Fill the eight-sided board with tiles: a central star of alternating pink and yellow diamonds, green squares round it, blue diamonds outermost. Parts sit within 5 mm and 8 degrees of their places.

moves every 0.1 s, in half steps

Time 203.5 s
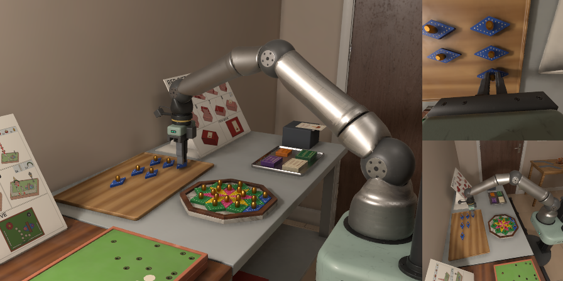C517 R476625618500600500539500592012e542535565

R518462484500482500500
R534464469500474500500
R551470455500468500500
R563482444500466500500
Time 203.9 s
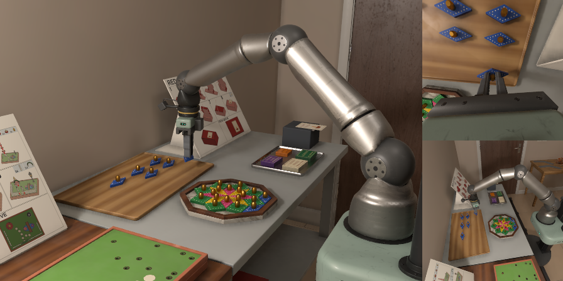C517 R483618611500600500521500598013e549524560

R566494438499466498500e558440473
R569500436499466498500
R571500438499466498500
R569498436499466498500
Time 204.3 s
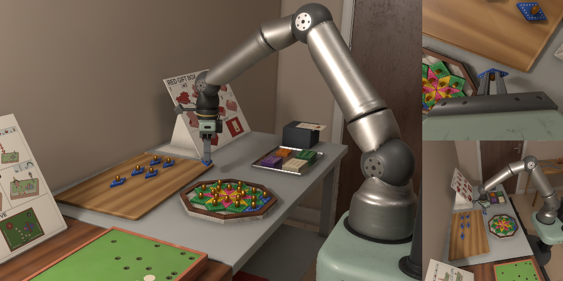C517 R498617598500600500495500600012e561511553

R569500436500466500500
R571500438500466500500
R571500438499466498500
R569500439499466498500
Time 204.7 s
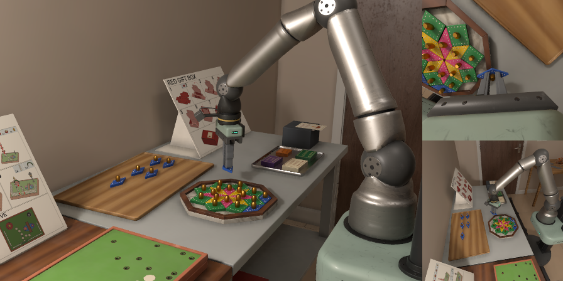C517 R513617584500600500469500595012e572502544

R568498437498466501500
R563498441497466500500
R556502449499468498500
R539512465500472500500
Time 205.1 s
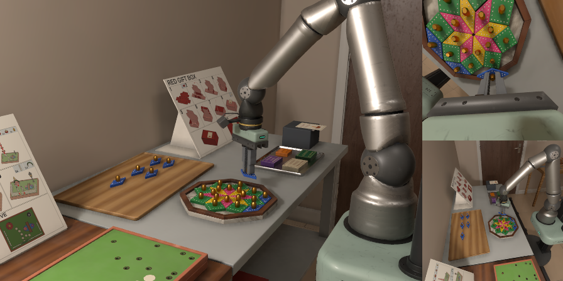C517 R527617571500600500446500584012e582496534

R524520479500478500500
R510516490499488498500
hold
hold
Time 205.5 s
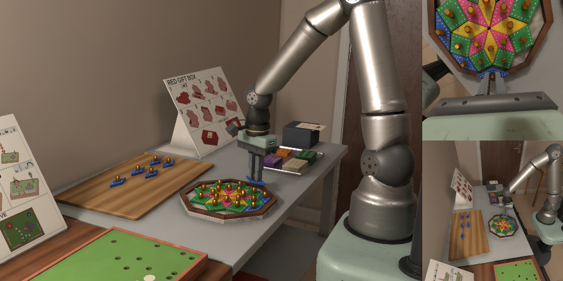C517 R531620568500600499438501578012e582496533

hold
hold
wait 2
R500512500
R501524502
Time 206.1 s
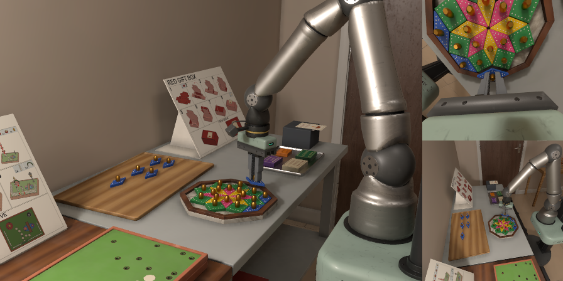C517 R530622568500600500438501578012e582496534

R500526500
R500520500501500502500
R500516500
R500512500
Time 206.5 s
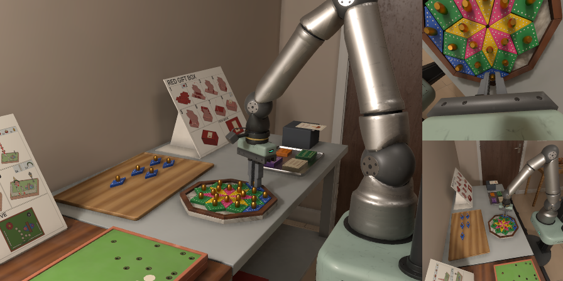C517 R530626568500600500438500578012e580498537

R500506500
hold
hold
R500502500500500500514
hold
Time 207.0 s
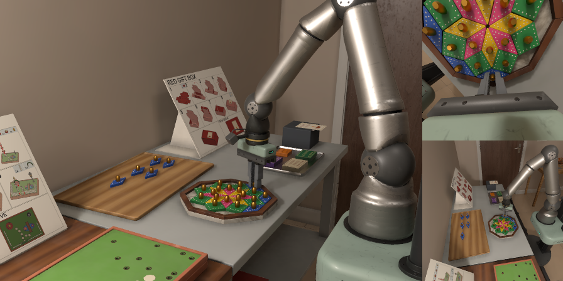C517 R530626568500600500438500578012e579498537

hold
hold
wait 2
R500482500
R498464501
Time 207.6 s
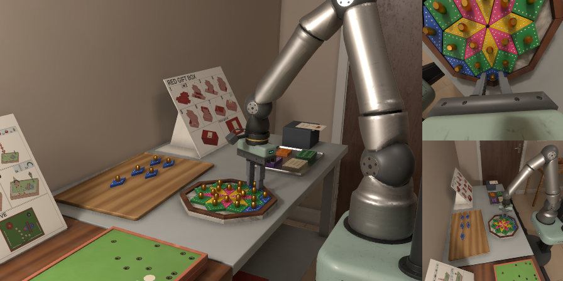C517 R530625568500600500438500578026e580498536

R491460507500508500500
R478468517498516501500
R457482533500522503500
R438494548500528503500
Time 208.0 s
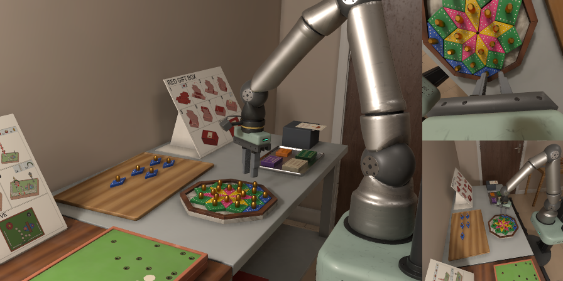C517 R525618572499600500446499584026e580497535

R423500560498530504500
R416500565499530506500
R414500569501530504500
R413500567501530504500
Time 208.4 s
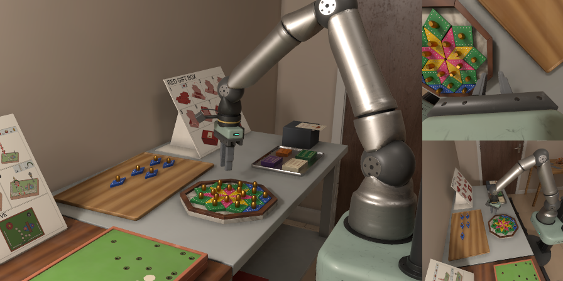C517 R508618586496600500467499594026e570504547

R413502567501532504500
R413502567499532506500
R413500567499530506500
R413500567501530504500
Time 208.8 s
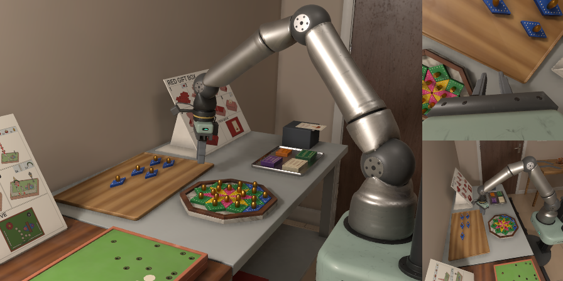C517 R489618601493600500490499600026e558515556

R412500566501530504500
R413500567502530506500
R413500567502530506500
R415500566499530506500
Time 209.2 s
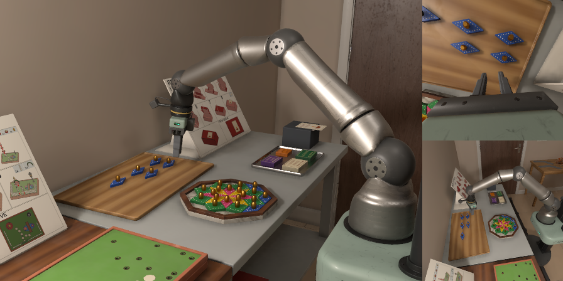C517 R469618616490599503514499599026e544531563

R421500561499530506500
R432500556501528504500
R448510538501524504500
R468522525501520504500
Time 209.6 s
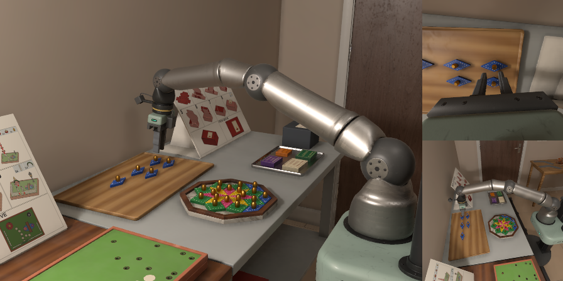C517 R455620627488599504534500594026e532554568

R485514514502512503500
R495504506
hold
hold
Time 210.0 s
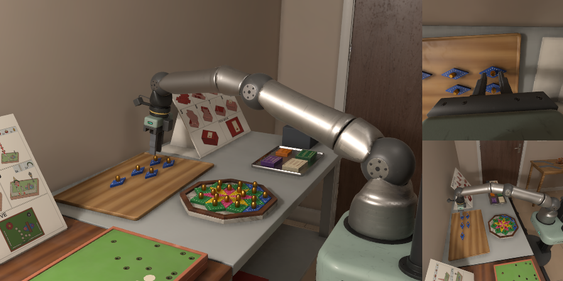C517 R453621629487599506539500592026e531558569

hold
R498516501
R498530501
R498530501
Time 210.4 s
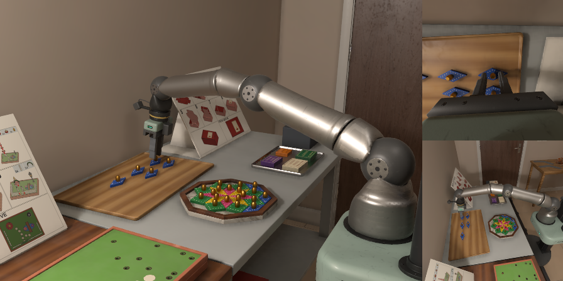C517 R453625629487599506539500592026e530559569

R501518502
R500510500
R500504500
hold
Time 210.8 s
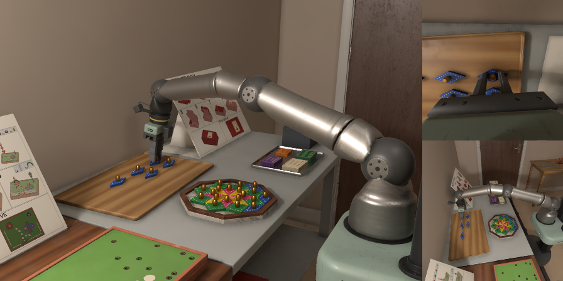C517 R453627629487599506539500592026e530560569

R500500500500500500474
hold
hold
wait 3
R500488500
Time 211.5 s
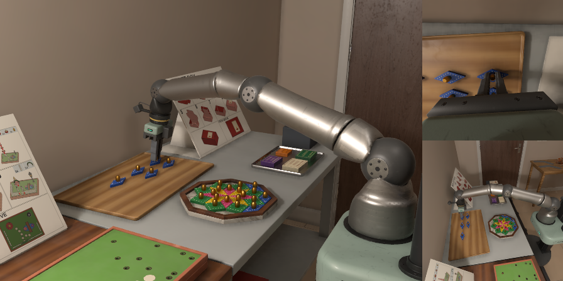C517 R453627629487599506539500592012e530560569

R502474499
R508464494500508500500
R517462487500518500500
R534462471500528500500
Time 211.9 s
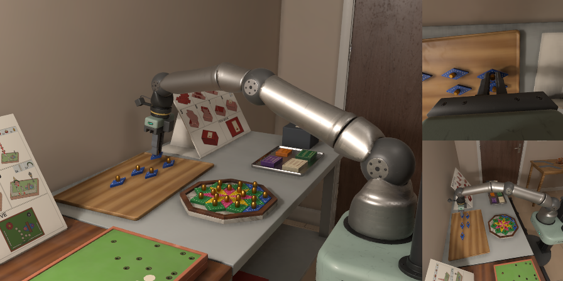C517 R454620627488599507545500589012e532552567

R549470459500534500500
R562482449500536500500
R565494444497536500500
R569500442497536500500
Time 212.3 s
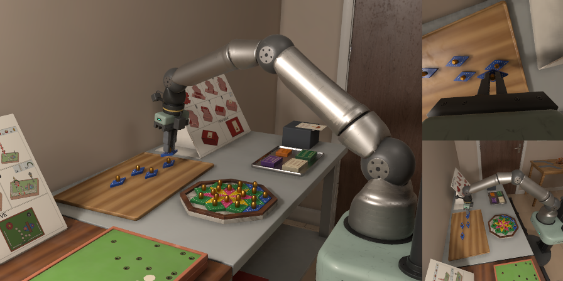C517 R467616617489599510567500574012e541530558

R570502443499536498500e540432454
R570500443499536498500e537440453
R569500442499536498500e535444450
R569500442500536500500
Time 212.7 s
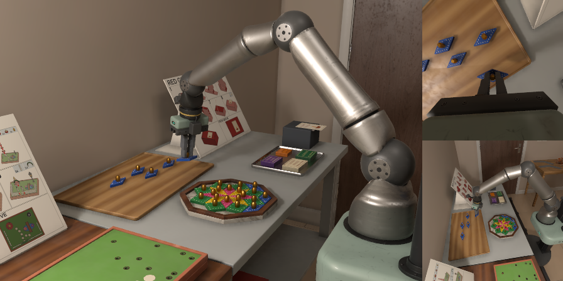C517 R480616606492599512583500556012e549516547

R568500444500536500500
R568500444499536498500
R567500443499534498500
R567500443499534498500
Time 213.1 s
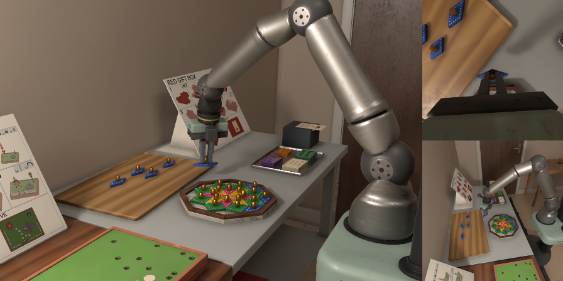C517 R497616592495599514596501528012e557506536

R567500443499536498500
R564500448499536498500
R554502455500536500500
R538512468500530500500
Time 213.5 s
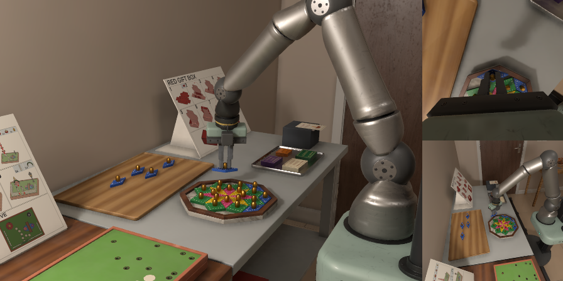C517 R511616581499599514600501501012e564500528

R522520480499522498500
R511516491499512498500
hold
hold
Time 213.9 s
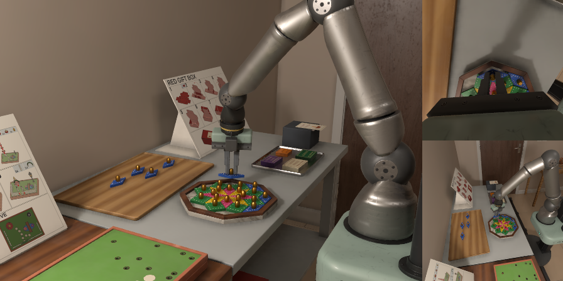C517 R514619578501599514600500490012e564500526

hold
hold
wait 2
R500512500
R498524501
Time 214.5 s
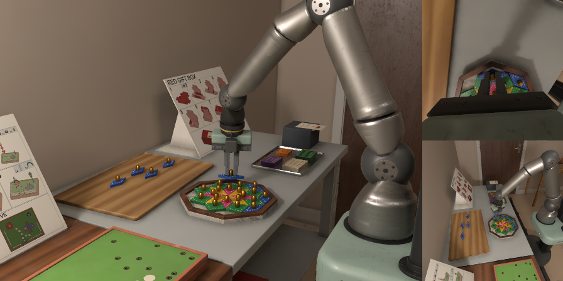C517 R514621578501599514600500491012e563500527

R498526501
R500520500
R500516500
R500512500
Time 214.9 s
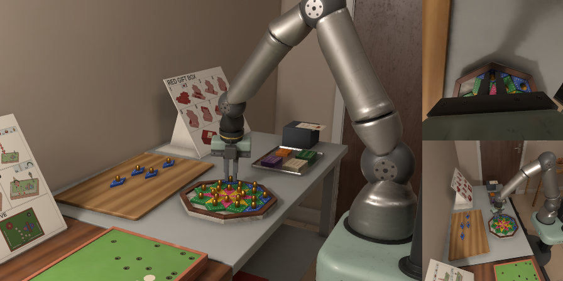C517 R514625578501599514600500491012e560502528

hold
R500502500
hold
hold
R500502500500500500514
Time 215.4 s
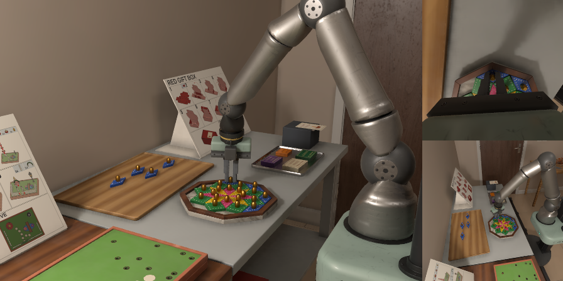C517 R514626578501599514600500491013e560502528

hold
hold
hold
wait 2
R500482500
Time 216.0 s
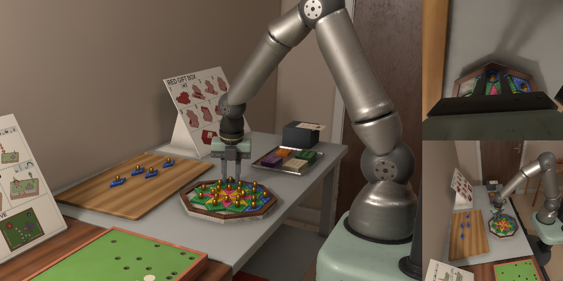C517 R514626578501599514600500491026e560502529

R498466501500502500500
R493462508500504500500
R481470518497506500500
R463482534496510501500
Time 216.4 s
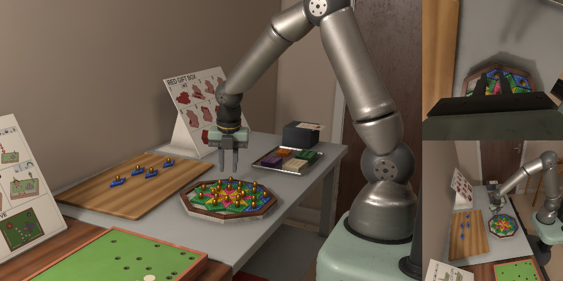C517 R512619580502599513599500488026e562501527

R447496549496512501500
R434502559496512501500
R431500564494512502500
R427500566495512504500
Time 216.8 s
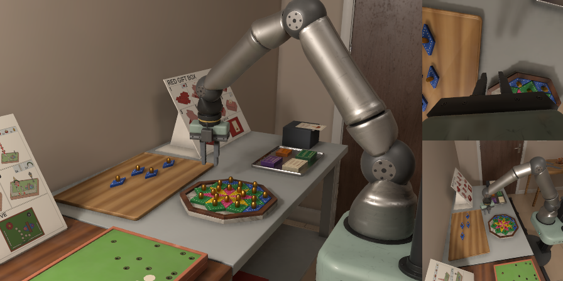C517 R496618594502600508597500477026e552509536

R426502568497512502500
R427502566497514502500
R427500566496514501500
R426500568494512502500
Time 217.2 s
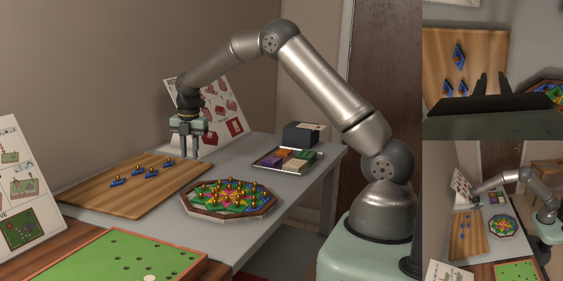C517 R480618609502600504595499468026e540522546

R427500566495512504500
R432500563497512502500
R439502555497512502500
R457514539497510502500
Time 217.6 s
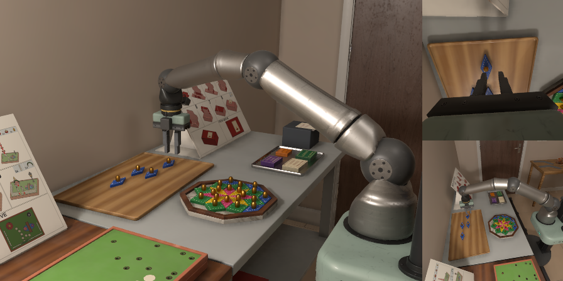C517 R467619621501600500591499459026e531542558

R476522524500508503500
R487516510500504503500
R495506504
hold
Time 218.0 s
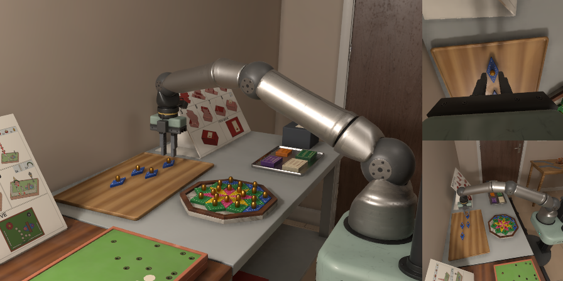C517 R464622623500600500590500457026e529549562

hold
hold
R500516500
R498530501
R498530501
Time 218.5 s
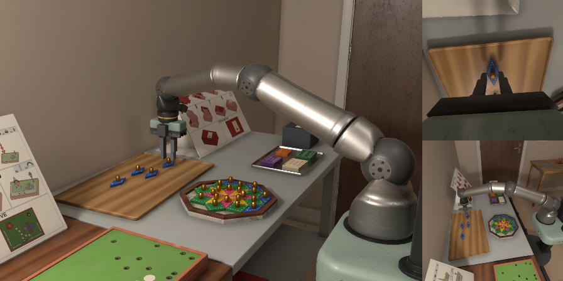C517 R464626624500600500590500457026e529550562

R500520500
hold
R500504500
hold
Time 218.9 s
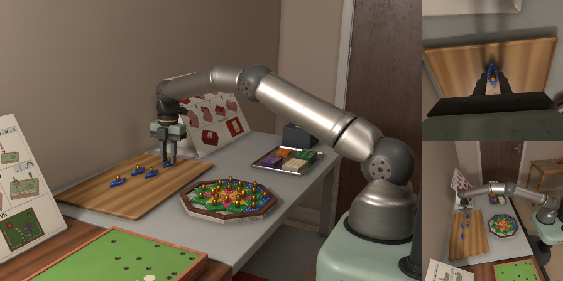C517 R464628623500600500590500457026e529551562

R500500500500500500474
hold
hold
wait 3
R500488500
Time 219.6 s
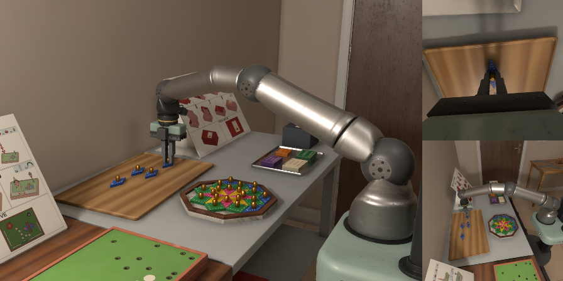C517 R464628623500600500590500457012e529551562

R500474497
R507464489500506500500
R514462476500510500500
R527462456500514500500
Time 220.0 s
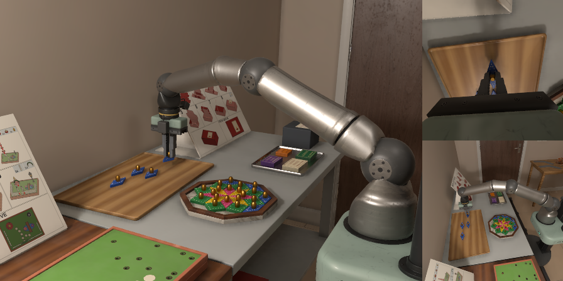C517 R466621621500600500589500454012e530545559

R539470437500518500500
R550482421500518500500
R554494413499518498500
R556500409499520498500
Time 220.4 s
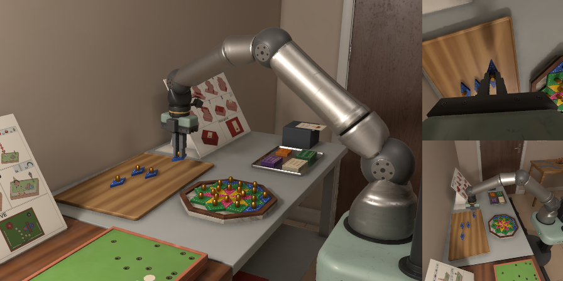C517 R476617605499600500582501442012e537525546

R557500410499520498500
R557500410499518498500
R554500410499518498500
R552500417499520498500
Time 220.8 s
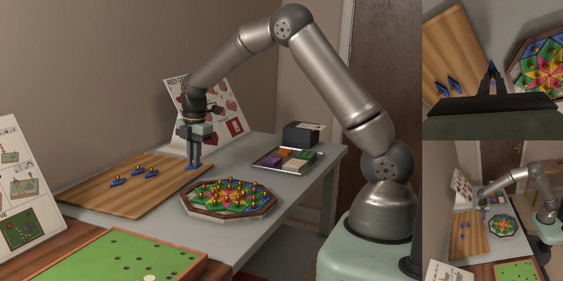C517 R488617585499600500572500431012e546511533

R545502427499518498500
R531512448500514500500
R519520470500512500500
R507516487
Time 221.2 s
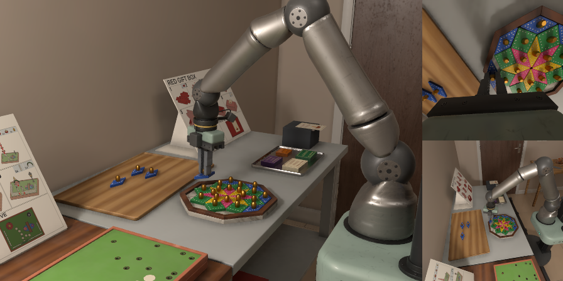C517 R495619573499600500563500423012e551506526

R502504496
hold
R500500500
hold
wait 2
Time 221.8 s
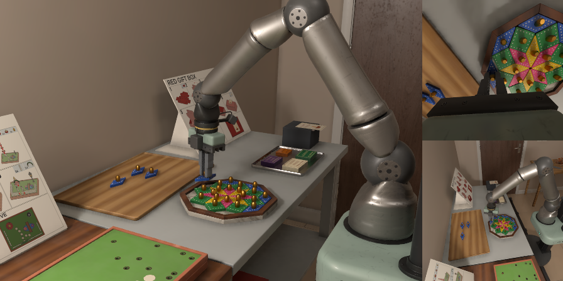C517 R495620572500600500563500422012e551506526

R500512500e497504510
R500526500
R501526502
R500520500
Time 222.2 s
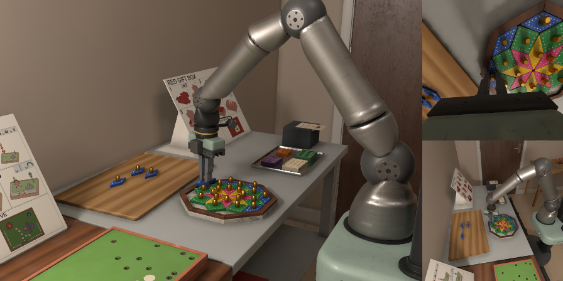C517 R495624572500600500563500422012e549508528

R500516500
R500514500
hold
R500502500
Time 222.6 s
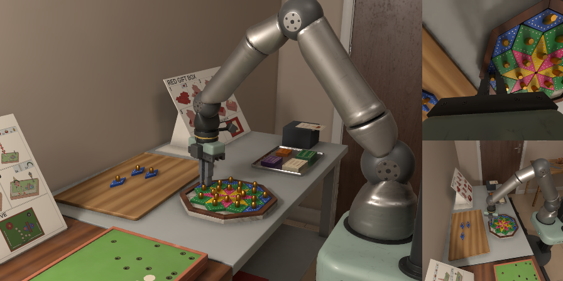C517 R496626572500600500563500422012e548509528

hold
hold
R500502500500502500514
hold
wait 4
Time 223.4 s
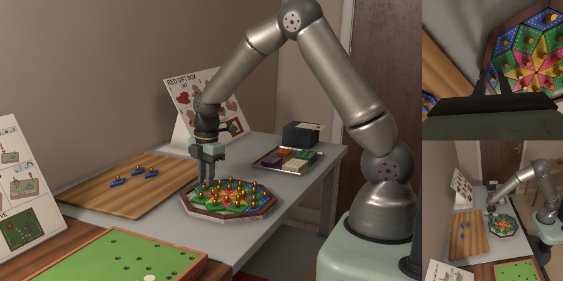C517 R496627572500600500562500422026e548509528

R500490500
R500482500
R500478500
R498478501500498500500
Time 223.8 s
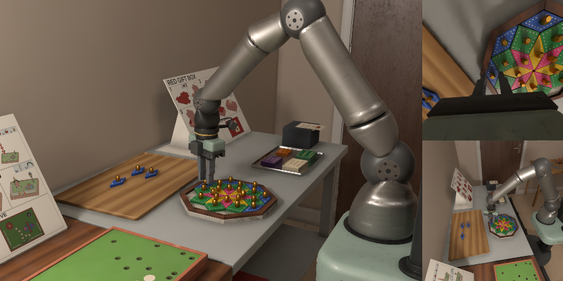C517 R496623572499600500562500422026e550508527

R491474505500494500500
R481472512500490500500
R463480524500486500500
R446494535500482500500
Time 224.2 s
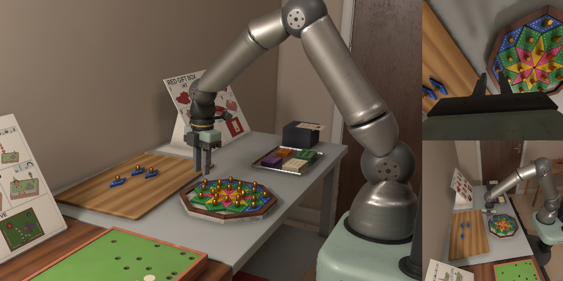C517 R491618575499600500568500427026e549508528

R433502544499480498500
R428500548500480500500
R426500548500480500500
R426500548500480500500
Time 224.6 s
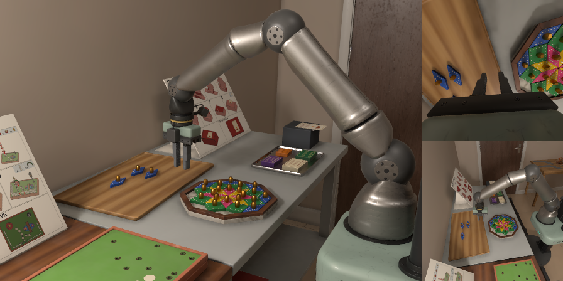C517 R476618585500600499578499438026e539518536

R426502548501480502500
R427502546501480502500
R430500544501480502500
R439502539501482502500
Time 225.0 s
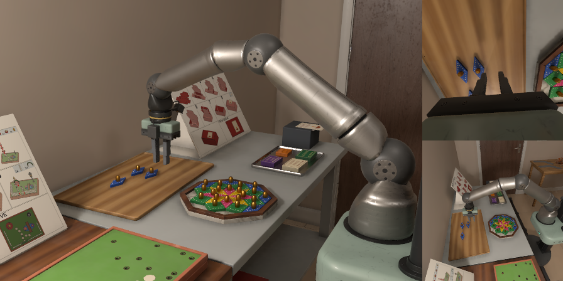C517 R460618595500600500587500451026e529532544

R456512529501484502500
R473524518500488500500
R488518507500492500500
hold
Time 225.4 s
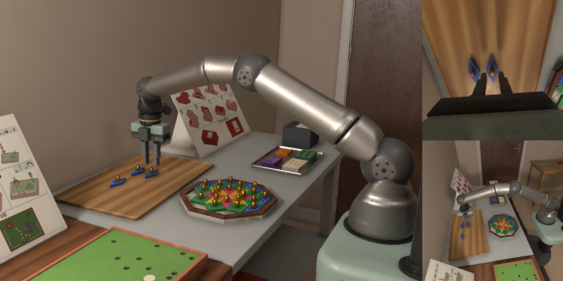C517 R453622600500600500591499459026e525542549

hold
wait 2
R500500500
hold
hold
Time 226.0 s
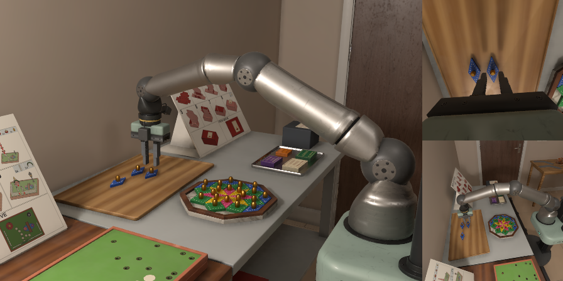C517 R453622600500600500591500459026e525542549

R500518500
R500532500
R500532500
R500520500
